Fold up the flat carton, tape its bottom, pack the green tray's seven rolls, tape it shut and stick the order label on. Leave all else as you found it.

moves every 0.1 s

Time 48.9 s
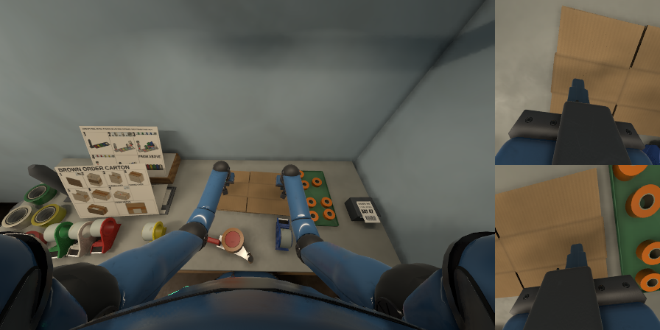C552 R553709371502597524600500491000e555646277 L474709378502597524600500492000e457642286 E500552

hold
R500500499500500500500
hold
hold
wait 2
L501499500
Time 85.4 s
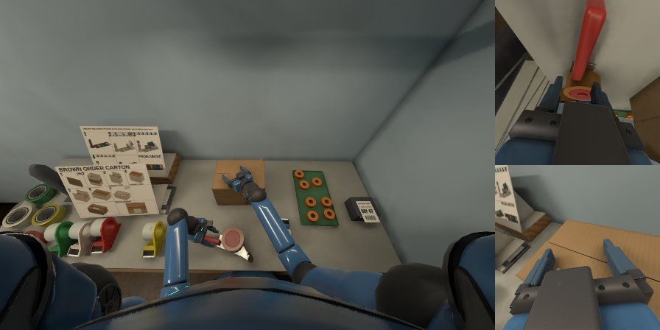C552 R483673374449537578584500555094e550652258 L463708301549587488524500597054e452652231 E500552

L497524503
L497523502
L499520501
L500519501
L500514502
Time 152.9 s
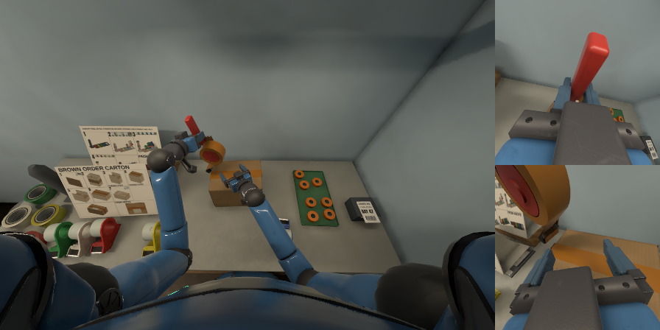C552 R481662368454534582587499549094e551652253 L456615381523537590595472487026e446649270 E500552

R491522498501506503500 L552492505502501509500
R497520499500503501500 L552494505502500509500
R500518499 L553497503501500509500
R500515499 L552498501501499509500
R500515499 L552498500501498509500
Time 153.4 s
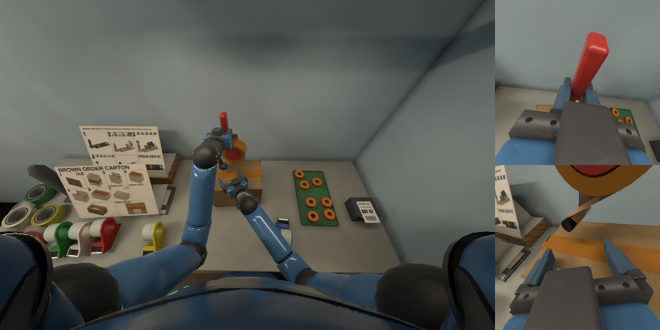C552 R479672367457533584589500545094e550652252 L484613383515538591599491488026e457647274 E500552

R500513499 L551500499501497509500
R501512499 L551501498500496508500
R502512499498500499500 L551502497500496508500
L550503498500495508500
L550505499500495508500
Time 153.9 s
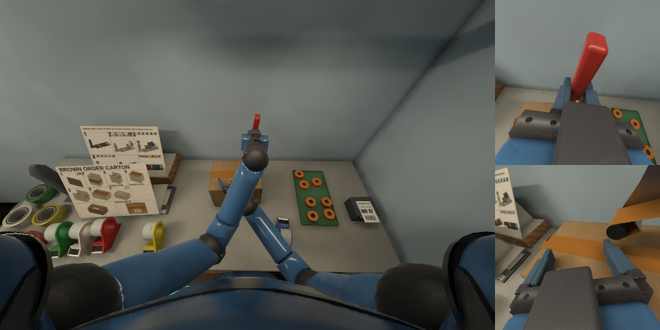C552 R479673368457529585589500545094e550652253 L512614382500539592600508497026e473643279 E500552

L550506499499495508500
L550507498499495508500
L550509498500497509500
L550512499500499510500
L549515499500500510500
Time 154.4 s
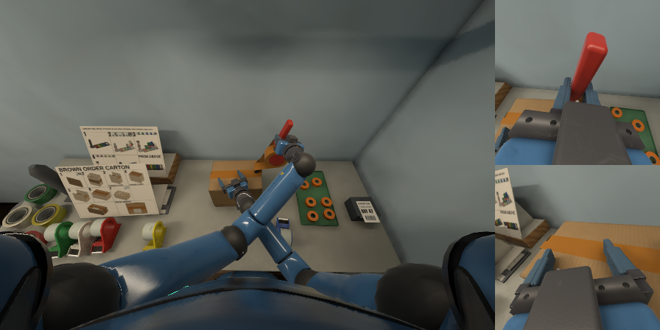C552 R479672368457529585589500545094e550652253 L540620381486538592597526504026e491634281 E500552

L547518498500501510500
L541524497500503510500
L534530497500503509500
L522536497500503507500
L510537498499503505500
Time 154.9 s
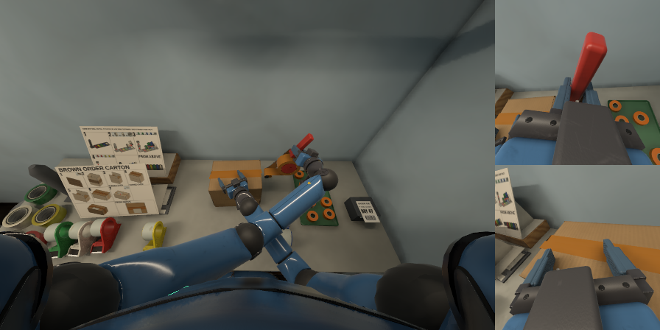C552 R479672368457529585589500545094e550652253 L559636379484534593591541500026e502626280 E500552

L502525499499502503500
hold
L499500501
hold
L499499502500500501500
hold
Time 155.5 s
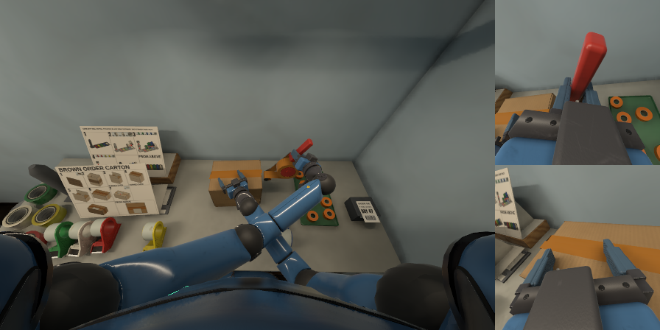C552 R479672368457529585589500545094e550652253 L559640378485534593590543499026e502627280 E500552

L499503503500499504500
L497510505500499510500
L496513506500500512500
L495513505500500511500
L495511503500500510500
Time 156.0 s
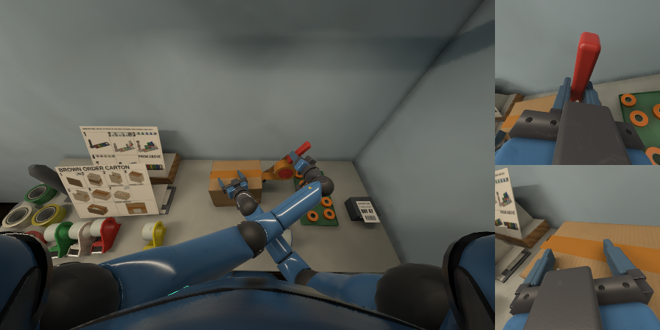C552 R479672368457529585589500545094e550652253 L558646380479531593583556500027e504624281 E500552

L494511502500500509500
L494511501500500508500
L494510501500500506500
L493508501
hold
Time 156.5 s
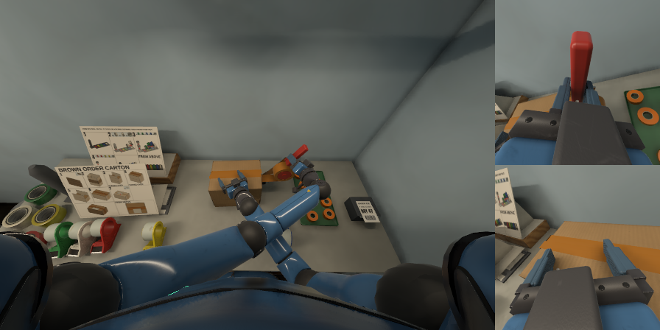C552 R479672368456529585589500545094e550652253 L556650380478530593579561499028e504624281 E500552

hold
hold
L495496501
L495492501
L495490501
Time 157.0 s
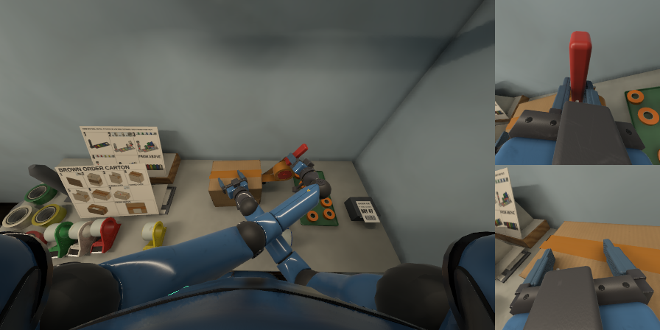C552 R479672368457529585589500545094e550652253 L556648380478530593579561499028e503625281 E500552

L495490501
L495494502
L495498502500499504500
hold
L496500501
L496499501
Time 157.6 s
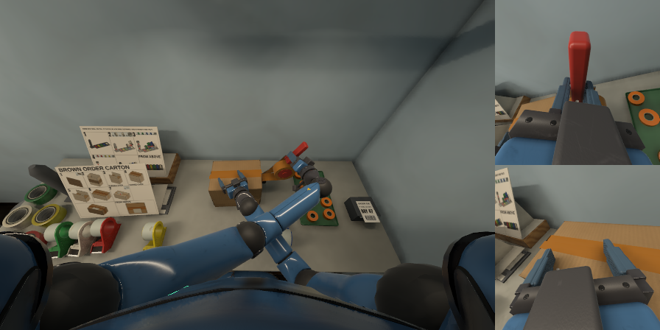C552 R479672368457529585589500545094e550652253 L556646380477530593579561500028e503625281 E500552

L496493501
L496487501
L496485501
L497484501500500502500
L498483502500500499500
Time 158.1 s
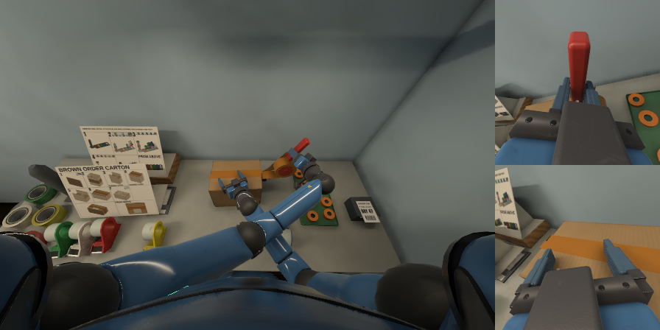C552 R479672368457529585589500545094e550652253 L556639380477530593579561499028e503625281 E500552

L499483502500499495500
L499482500501500491500
L498480499502501488500
L494480498502501487500
L490479497503501488500
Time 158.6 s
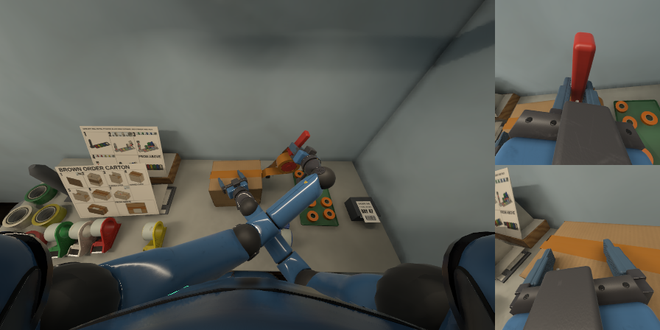C552 R479672368457529585589500545094e550652253 L554629379485533593590543500026e500628280 E500552

L488479496504501489500
L488480496504501489500
L492487498
L496495501501500498500
hold
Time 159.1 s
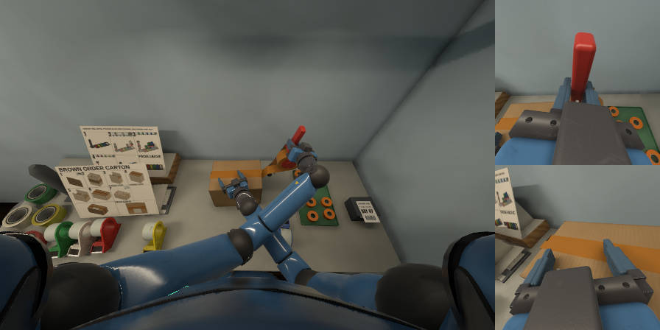C552 R479672368457529585589500545094e550652253 L550622377490530595595532500026e496632278 E500552

hold
L500500501
hold
L500501502
L500501503
hold
